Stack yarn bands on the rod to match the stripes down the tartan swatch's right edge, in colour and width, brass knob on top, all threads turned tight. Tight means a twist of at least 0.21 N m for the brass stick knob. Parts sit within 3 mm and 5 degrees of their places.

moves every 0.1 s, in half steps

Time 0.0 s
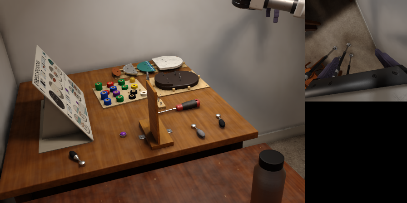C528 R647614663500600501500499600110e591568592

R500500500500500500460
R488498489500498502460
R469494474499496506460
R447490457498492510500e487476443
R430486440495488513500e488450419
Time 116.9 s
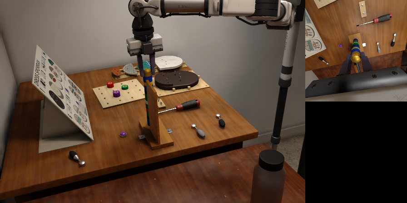C528 R487610499500600499597500526028e576555487

R501500502502614500500
R501498502502614499500
R501498502502614499500
R501498502502614499500
R502498500502614499500
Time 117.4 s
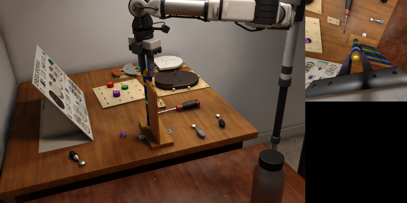C528 R486610499500600499561499421028e576560486

R502498500502614500500
R502498500502614500500
R502498500502614500500
R502498500502612500500
R502498500502612500500
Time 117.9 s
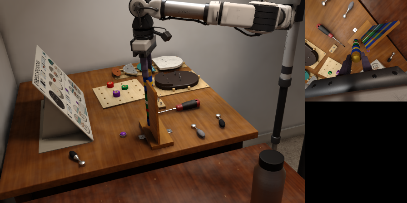C528 R486610499499600499460499408028e576563485

R502498500502614500500
R502498500502614499500
R502498500502612499500
R502498500502612500500
R500498500502614500500
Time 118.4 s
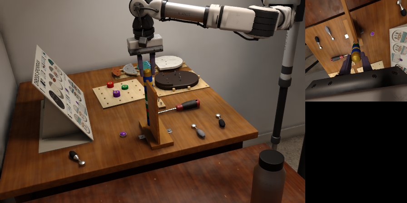C528 R487610500499600500401499490028e575567485

R500498500502614500500
R500498500500614500500
R500498500500614500500
R500498500502612500500
R500498500502612500500
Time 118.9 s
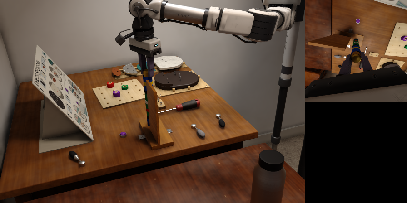C528 R487610500500600500443500582028e574569485

R500498500501614502500
R500498500501606502500
R500498500502566500500
R500498500502524500500
hold
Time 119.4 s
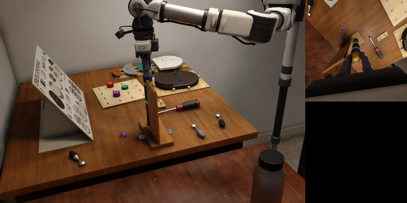C528 R487610499501600500512500599028e574570485

hold
hold
hold
hold
R500496500
hold
hold
R500496500502500500510
R500496500502500500509
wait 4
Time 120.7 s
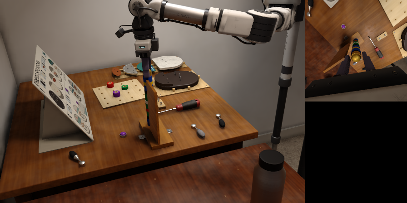C528 R487609499500600500512500599037e574570485

R500502500500474500500
R500500500500430500500
R500500500498398500500
R500500500498388500500
R500500500500388500500
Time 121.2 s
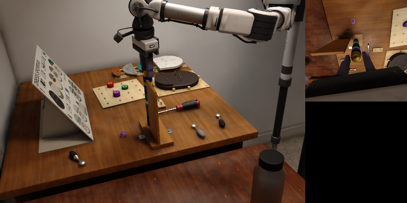C528 R487610499500600500448500585037e575569485

R500500500500388500500
R500500500500386498500e500498500
R500500500500386498500
R500500500498386500500
R502500500498386500500
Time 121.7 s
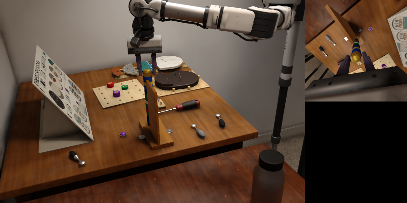C528 R487610499500600500400500496037e575567485

R500498500500388500500
R500498500500388500500
R500500500498386500500
R500502500498386500500
R500500500500388500500
